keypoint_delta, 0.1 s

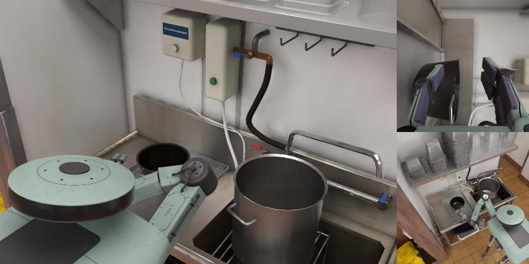R -283 889 1268, 21 3 98, 0 -100 3, 64. Camera 1035, 0 51 86, 100 0 0

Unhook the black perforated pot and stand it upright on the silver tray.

R476481504475528502474472504
